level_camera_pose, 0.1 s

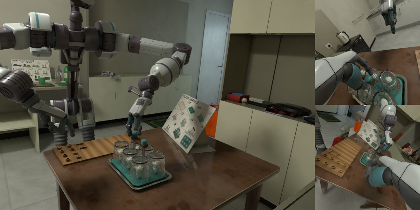R -392 378 848, 0 100 -1, 84 1 54, 0, tips 44 96 117, 40 136 150, 7 50 80. L -80 395 1013, -2 100 -5, 20 5 98, 0, tips 3 -44 153, 41 -74 155, 9 -55 87. Base. Camera 572, 2 24 97, 100 -7 0
R402595462500600499584501554000t500500500i500500500m500500500 L480599503498600495520505598000t500500500i500500500m500500500 B500500500

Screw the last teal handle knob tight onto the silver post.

R402594462 L480599503498600495520505598010t510508500i490492500m500500499
